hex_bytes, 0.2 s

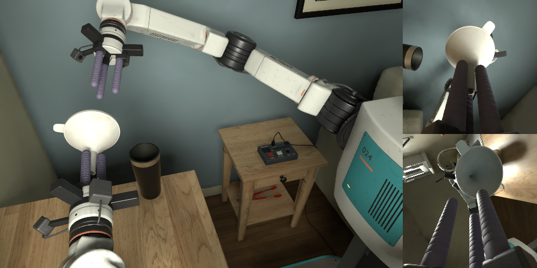R -218 352 585, 1 40 -92, -54 77 33, 36. L -216 420 430, -25 -3 97, -47 -87 -15, 16. Camera 740, 0 64 77, 100 0 0

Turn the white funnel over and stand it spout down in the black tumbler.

8007F29088107ED7F7AFF800800800800800800FFF
